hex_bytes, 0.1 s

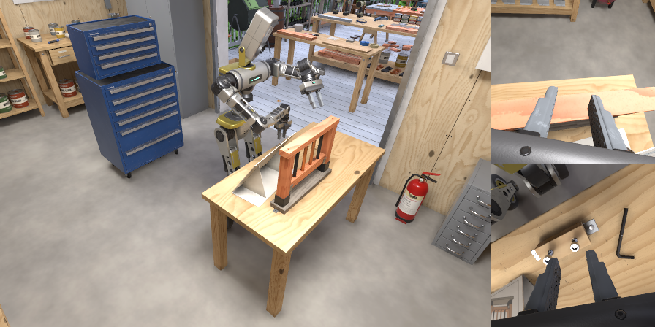R 263 1051 1732, 0 100 0, 84 0 54, 31. L 371 640 1364, 34 74 -58, -86 0 -51, 38. Base. Camera 1860, 1 59 80, 100 -2 0

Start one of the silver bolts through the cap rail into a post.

80180087F800800800B73800800800800800800A8B800800800
